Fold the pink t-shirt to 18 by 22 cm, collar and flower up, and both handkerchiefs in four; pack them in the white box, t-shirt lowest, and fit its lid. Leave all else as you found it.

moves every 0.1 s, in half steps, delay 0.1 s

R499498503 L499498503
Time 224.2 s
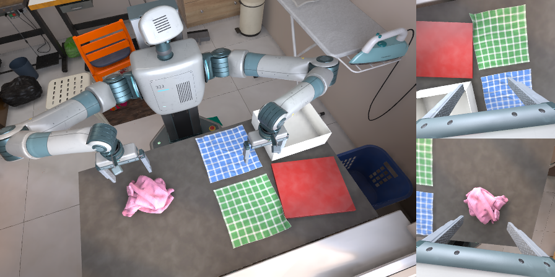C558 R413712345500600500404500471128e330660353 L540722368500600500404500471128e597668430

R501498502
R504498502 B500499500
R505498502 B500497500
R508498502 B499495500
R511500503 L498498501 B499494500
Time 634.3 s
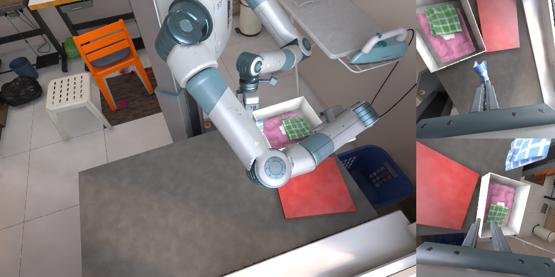C558 R597714388488593535470462588030e531652323 L528706393503595468509468406004e580674469

L579486526488484500500
L579488526487484498500e540490574
L577492526487486498500
L573498523486488496500
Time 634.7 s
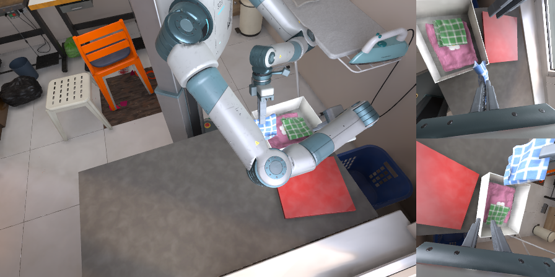C558 R597714388488593535470462588030e531652323 L544704398508592461518461410004e588673485

L571504524486488496500
L567510524485488494500
L566514523483488494500e514502589
L560516521483488494500
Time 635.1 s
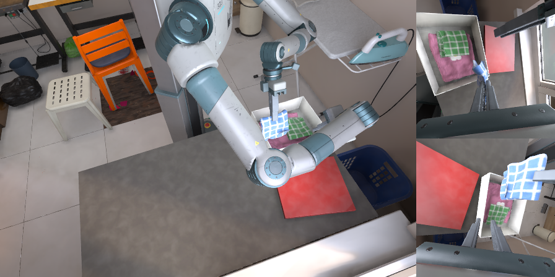C558 R597714388488593535470462588030e530652323 L557706402513588454524452415004e591674500

L554518518483490494500
L540522514481494495500
L526528509478496494500
L512532505477498492500
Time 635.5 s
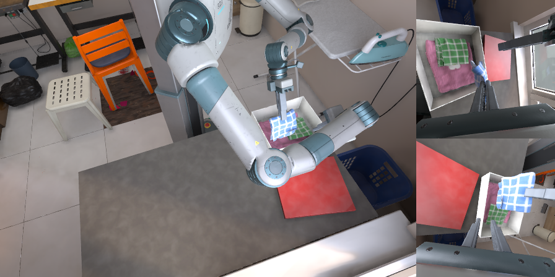C558 R597714388488593535470462588030e530652323 L565709404518583447526444422004e591675511

L504534502477500492500
L500536500477500492500
L500536500477500492500e464526562
L500538500477500492500e461524557
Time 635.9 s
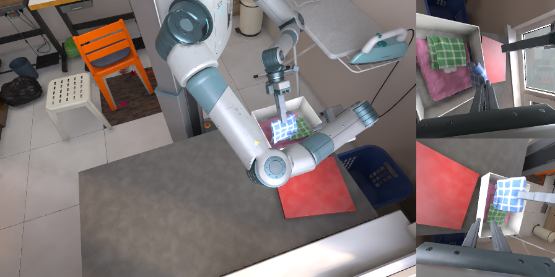C558 R597714388488593535470463588030e530652323 L566716404522574436524432430004e585680523

L498538501477500492500e462522554
L497540502480500493500e459524549
L496538505483500494500
L496534509
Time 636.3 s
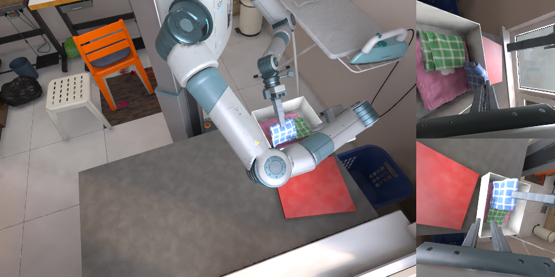C558 R597714388488593535470463588030e530652323 L566723404525564427520423440004e578685532

L494530515
L494526517500500500500
L492524518503500501500
L491522521
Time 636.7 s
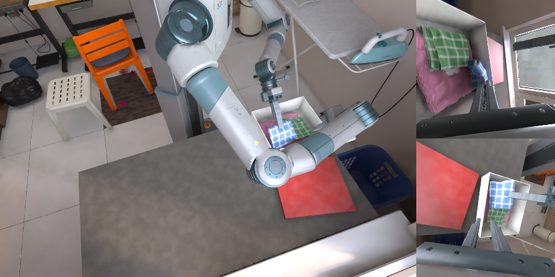C558 R597714388488593535470463588030e531652323 L565729407525561425519421442004e572688538

L492524523504500502500
L491524526506500503500e504492511
L492524527511500503500
L491524528514500504500
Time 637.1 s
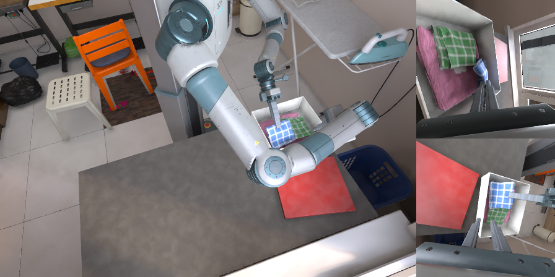C558 R597714388488593535470463588030e531652323 L564733411524564427521423439004e571688541

L489526529515500506500
L490526531515500506500
L490526531515500506500
L489524529516500505500
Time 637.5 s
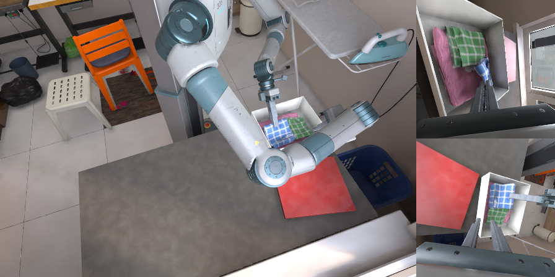C558 R597714388488593535470463588030e531652323 L563738416522571433523429433004e572686541

L491524528516500505500
L491524528517500506500e517490490
L491524528519500505500
L491524528519500505500
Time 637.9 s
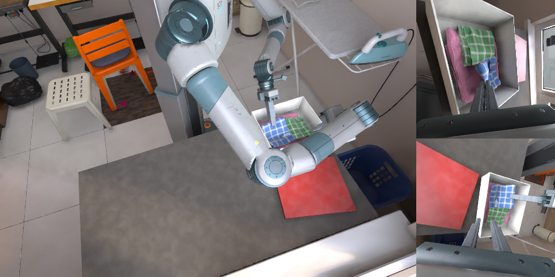C558 R597714388488593535470463588030e531652323 L561743421520579442525439425004e574685541

L490524527516500505500
L494516517511500503500
hold
hold
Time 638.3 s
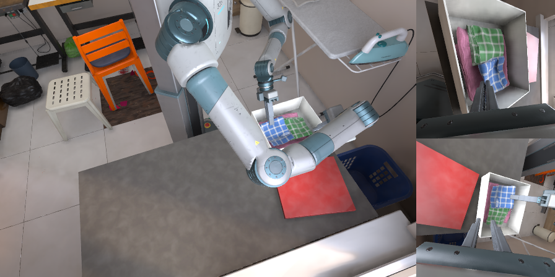C558 R597714388488593535470463588030e531652323 L560746425518584448527445421004e575685540

hold
L498498501
hold
L498504504
L497510506500500500505
L498508504
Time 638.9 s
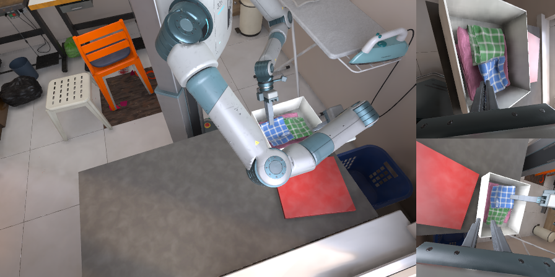C558 R597714388488593535470463588030e531652323 L560747425518584448527445421004e575685540

L498500501500500500505
L499494498
L498494497500500500506
L500494496
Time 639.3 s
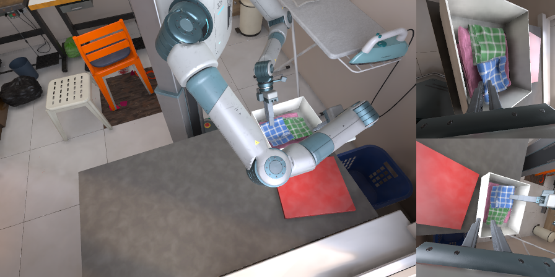C558 R597714388488593535470463588030e531652323 L560747425518584449527446420019e575685540

L501494497
hold
L498494501
L496484509e509490504
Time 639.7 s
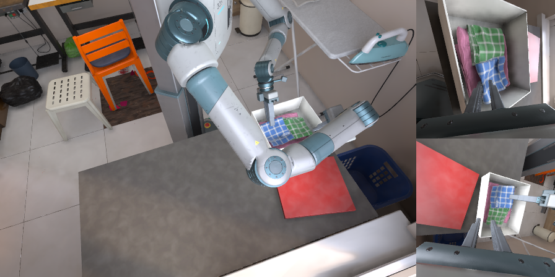C558 R597714388488593535470463588030e531652323 L560747424518584449527446420018e575685539

L492472518e511486512
L490464524
L490462527
L491460526
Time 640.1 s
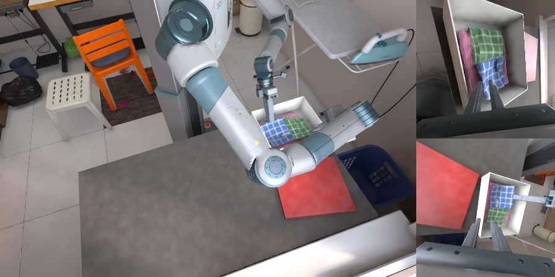C558 R597714388488593535470463588030e530652323 L559741428518584448527445421018e576683542

L491460526501500502504
L496454518506500503500
L501450513514500504508e538478474
L504444507517500506500e548474455
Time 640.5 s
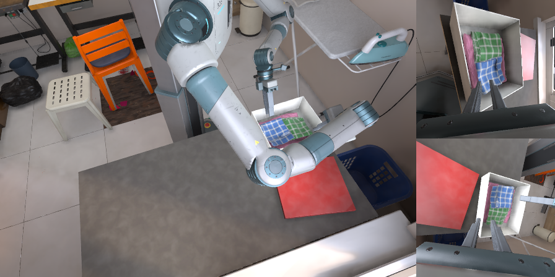C558 R597714388488593535470463588030e530652323 L558735431517585450527447419026e577681544

L506444506520500507503e551474448
L507444508520500507500e547474446
L505448509519500505500e542474449
L503462505514500504500
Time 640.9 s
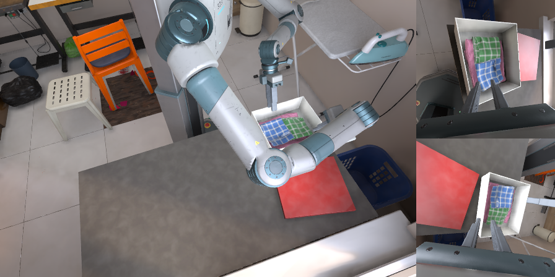C558 R597714388488593535470463588030e531652323 L559725433513591460529458414029e585677536

hold
hold
hold
hold
hold
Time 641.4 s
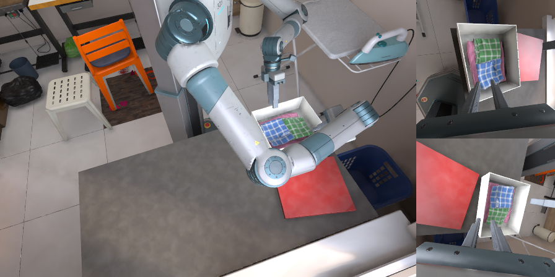C558 R597714388488593535470463588030e531652323 L560721433512593465530463412029e589675531

hold
L498500501
hold
L498500501
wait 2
R502496492 L508508486508500502500
R507494480503500501500 L516516472516500505500
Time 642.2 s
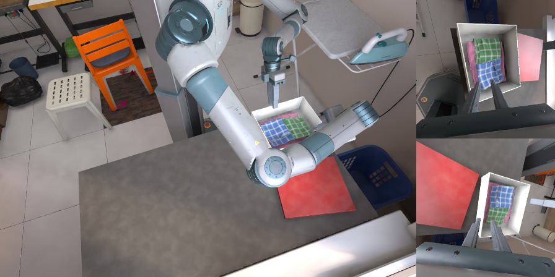C558 R597714388488593535470463588030e531652323 L560722432511593466530464412029e589675530

R511492471 L524522461522500506500
R511492466504500500500 L524522461522500506500
R510492469 L524522461522500506500
R508492470503502501500 L523522464523500508500
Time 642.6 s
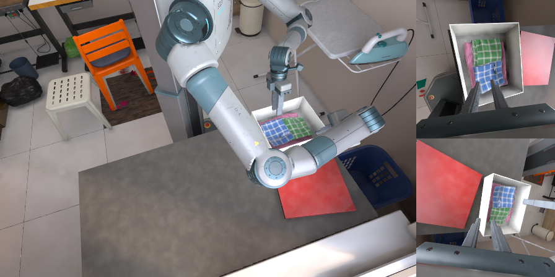C558 R599713382488592537470460587030e530650322 L565727425508597479531477408029e592674517

R509492472503500501500 L523524464521500509500e514484428
R511492471503500501500 L524526466520500507500
R511494471503500501500 L521532468519500505500
R509492472 L519538469517500506500
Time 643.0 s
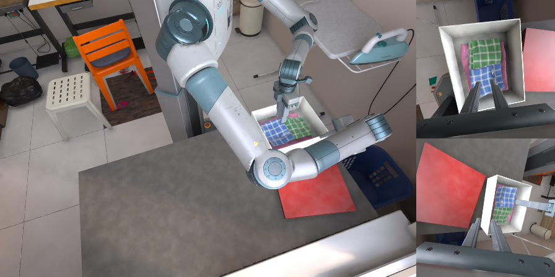C558 R601712377487591539471459586030e530649321 L569731419503599490532490406029e594672507

R506494483503500501500 L516544472516500505500
L515546473515500506500
R500498500500500500500 L514546476514500504500
L515546478514500504500
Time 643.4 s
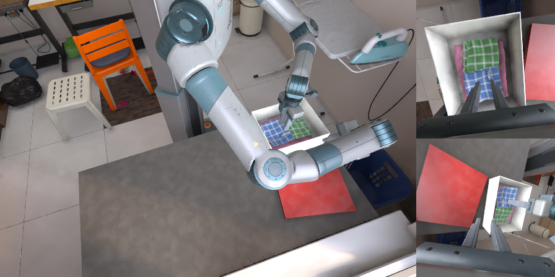C558 R602712374487590541471457586030e530649321 L572739414499600501532501405029e592672497

L510540485
L503532494
L500526500500500500500
L499524503500500500500
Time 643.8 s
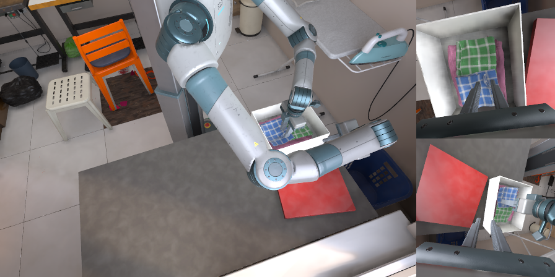C558 R602712374487591540471458586030e530648320 L573747411498600507532507405029e589674490

L499524503
L498522501
L498514501
Le502496496
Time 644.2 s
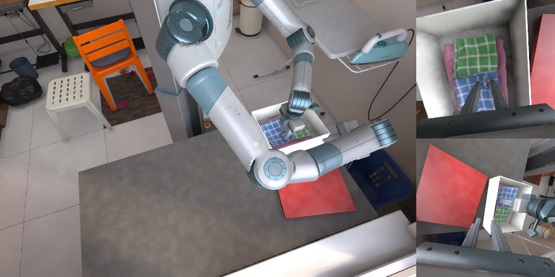C558 R602712374487591540471458586030e530648321 L573751411498600507532507405029e588675490

L499500503499500498497
hold
L499498503
L498498501500500500497
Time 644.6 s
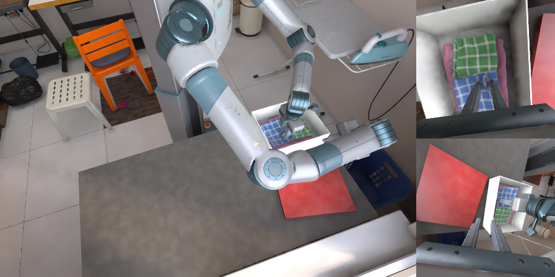C558 R602712374487591540471458586030e530648321 L573751411498600507532507405026e589675490

hold
L498498501500500500497
hold
L499498503500500500497
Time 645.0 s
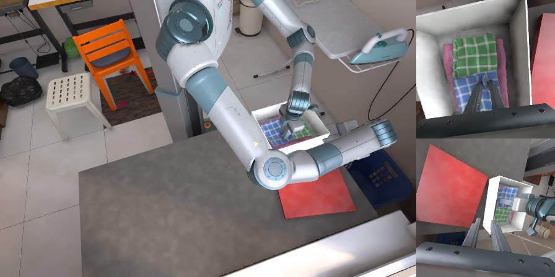C558 R602712374487591540471458586030e530648321 L573751411498600507532507406020e588675490

hold
L501498502500500500497
hold
L498498501498500501497
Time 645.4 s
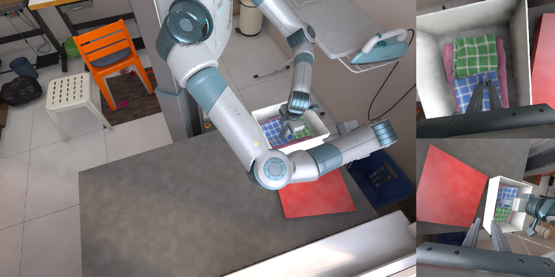C558 R602712374487591540471458586030e530648321 L574751411498600507532507406014e589675490

L498498501
hold
hold
L499498503500500500497
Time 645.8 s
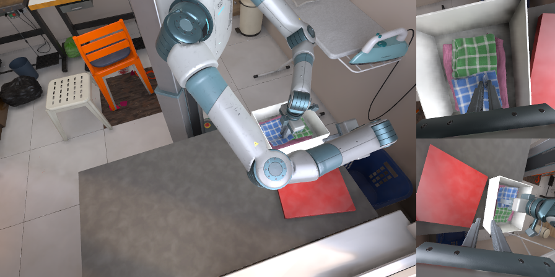C558 R602712374487591540471458586030e530648321 L573751411498600506532507405011e589675490

L499498503500500500508
L498498501500500500497
L498498501500500500497
hold
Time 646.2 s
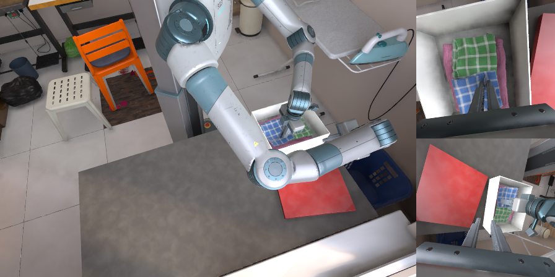C558 R602712374487591540471458586030e530648321 L573751411498600507532507405003e588675490

hold
L499498503500500500495
hold
hold
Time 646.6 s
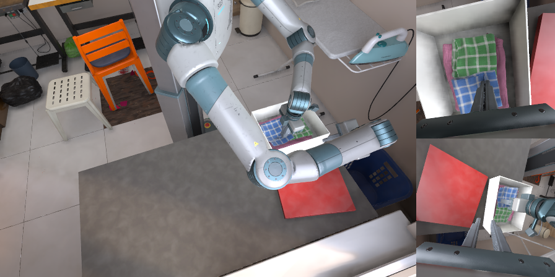C558 R602712374487591540471458586030e530648321 L573751411497600507532507405002e589675490

L500500500
hold
hold
L499498503
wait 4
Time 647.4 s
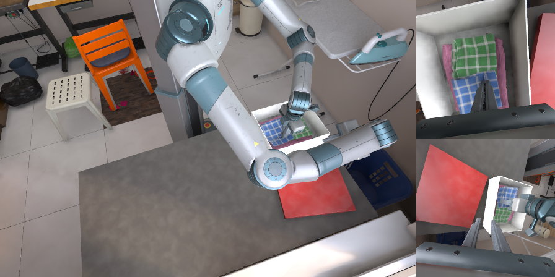C558 R602712374487591540471458586030e530648321 L574751411497600507532507405002e588675490

hold
L498498504
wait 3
L500494500504500500500
L500490500508500502500
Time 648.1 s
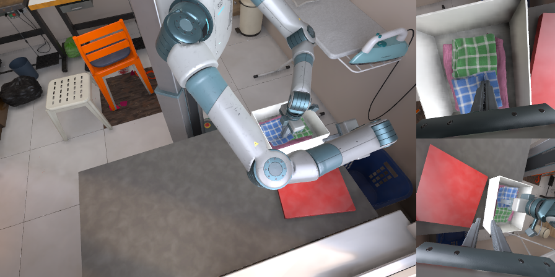C558 R602712374487591540471458586030e530648321 L573751411497600507532507406002e588675490

L501486497512500505500
L501488497514500504500
L502490495514500504500
L501494493514500504500
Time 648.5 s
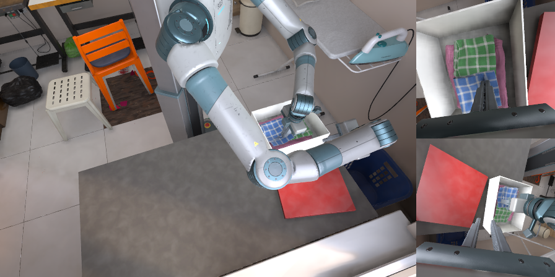C558 R602712374487591540471458586030e530648321 L574749410495599515531516406002e588673483

L502498492514500504500
L504498491514500504500
L504498491514500504500
L504498491512500505500
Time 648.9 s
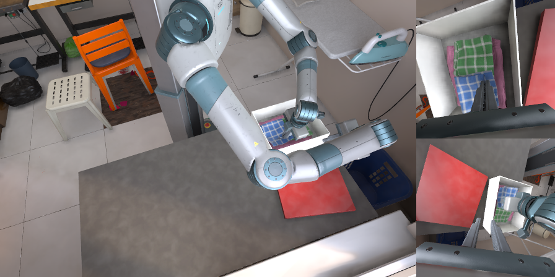C558 R602712374487591540471458586030e530648321 L575749408492597524531525408002e587671476

L502498492512500505500
L502498492512500505500
L501498490513500502500
L502498492513500502500
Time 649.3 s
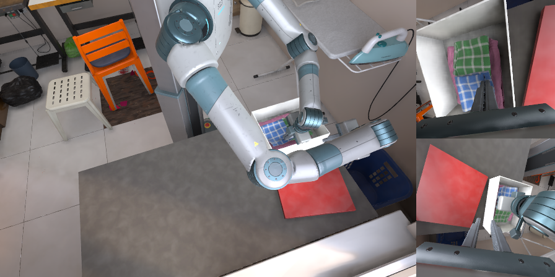C558 R602712374487591540471458586030e530648321 L575749406489595530530532410002e585670471

L502498492514500504500
L502498492512500505500
hold
hold
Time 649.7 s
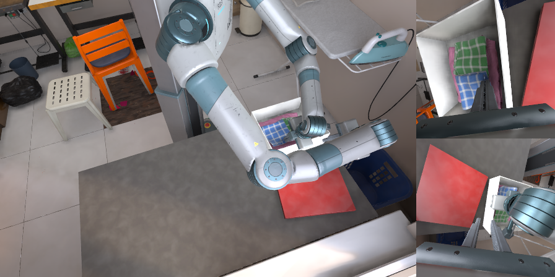C558 R602712374487591540471458586030e530648321 L576749404487592538529540413002e582668463

hold
L499498503
hold
R498498501500502500503
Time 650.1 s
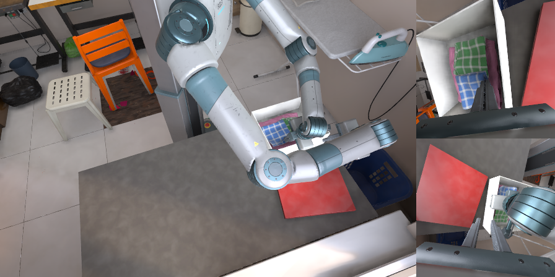C558 R602712374487591540471458586030e530648321 L576749404487591538529540413002e581668461

R499498489497510502500 L501502497
R498500476493518504503 L502504495500500500510
R497500467490524506500 L502502495502500499506
R497500463490526506500 L499498498
